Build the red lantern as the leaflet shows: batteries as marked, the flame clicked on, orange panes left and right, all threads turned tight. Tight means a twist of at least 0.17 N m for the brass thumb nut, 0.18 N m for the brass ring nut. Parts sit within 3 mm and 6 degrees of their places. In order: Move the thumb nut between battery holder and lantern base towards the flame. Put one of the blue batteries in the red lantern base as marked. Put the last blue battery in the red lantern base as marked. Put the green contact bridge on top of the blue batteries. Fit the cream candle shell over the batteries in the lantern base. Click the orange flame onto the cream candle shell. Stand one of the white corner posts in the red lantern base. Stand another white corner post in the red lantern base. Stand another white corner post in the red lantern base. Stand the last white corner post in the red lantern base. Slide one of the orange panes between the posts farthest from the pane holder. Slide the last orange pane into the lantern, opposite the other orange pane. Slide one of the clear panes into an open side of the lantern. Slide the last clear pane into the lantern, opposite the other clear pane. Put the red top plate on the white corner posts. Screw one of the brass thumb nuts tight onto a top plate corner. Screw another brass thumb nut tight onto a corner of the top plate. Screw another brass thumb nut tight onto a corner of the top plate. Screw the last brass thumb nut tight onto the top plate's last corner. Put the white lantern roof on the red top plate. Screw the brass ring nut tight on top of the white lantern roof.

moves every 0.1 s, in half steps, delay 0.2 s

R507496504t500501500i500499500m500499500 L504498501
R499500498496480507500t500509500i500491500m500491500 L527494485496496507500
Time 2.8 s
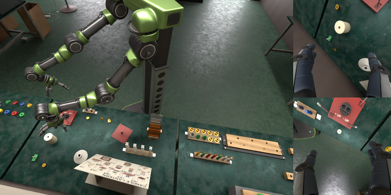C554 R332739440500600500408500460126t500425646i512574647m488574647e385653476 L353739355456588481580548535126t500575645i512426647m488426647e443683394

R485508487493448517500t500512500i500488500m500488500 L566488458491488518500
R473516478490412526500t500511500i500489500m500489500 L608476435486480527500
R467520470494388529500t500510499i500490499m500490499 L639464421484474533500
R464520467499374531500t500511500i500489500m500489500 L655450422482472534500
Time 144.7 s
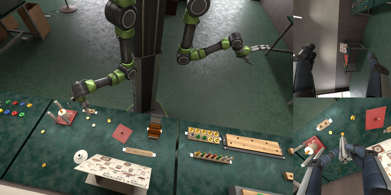C554 R400718394500600499583499444012t500486645i512516646m488515647e474682444 L702664466598514487486599502126t500575645i512426647m488426647e577682484

R339476591501534502500
R344478589501530502500
R354480581501526502500
R381494568501520502500
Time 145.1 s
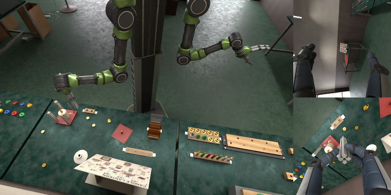C554 R372714409501600499567499426012t500485646i512515646m488514646e460681436 L702664466598514487486599502126t500575645i512426647m488426647e577682484

R411506550501514502500
R446510530
hold
hold
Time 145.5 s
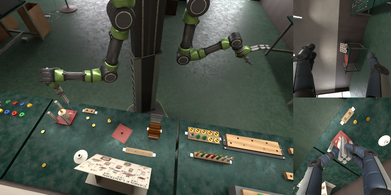C554 R354714419500600500559500419012t500485646i512515646m488514646e445677433 L702664466598514487486599502126t500575645i512426647m488426647e577682484

hold
hold
hold
hold
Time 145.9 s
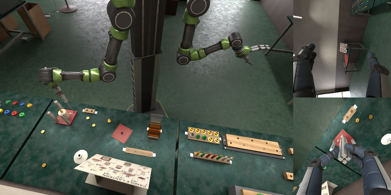C554 R352714420500600500558500419012t500485646i512515646m488514646e442676433 L702664466598514487486599502126t500575645i512426647m488426647e577682484

hold
hold
R504498501
hold
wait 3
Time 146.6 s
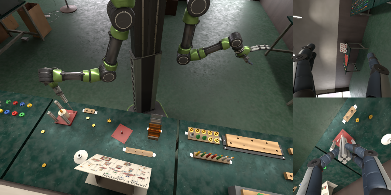C554 R352714420499600500558500419012t500485646i512515646m488514646e442676433 L702664466598514487486599502126t500575645i512426647m488426647e577682484

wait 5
R499500502501500498500
R499504502503498497500
R499508502503496497500
R499510502
R499512502
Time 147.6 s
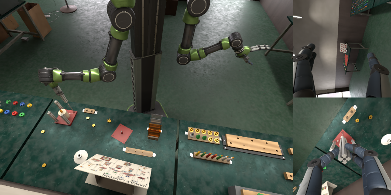C554 R352714420500600500559500419012t500485646i512515646m488514646e442676433 L702664466598514487486599502126t500575645i512426647m488426647e577682484

R501512502
R501512502
R501510502
R499510502
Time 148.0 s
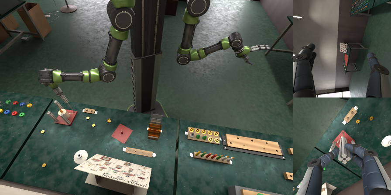C554 R352716420501600501560501420012t500485646i512515646m488514646e442676433 L702664466598514487486599502126t500575645i512426647m488426647e577682484

R499510502
R499510502
R502506501
hold
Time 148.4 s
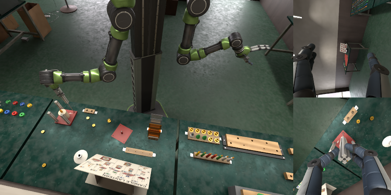C554 R352718420501600501560501420012t500485646i512515646m488514646e442676433 L702664466598514487486599502126t500575645i512426647m488426647e577682484

hold
hold
R501516502
R501536502
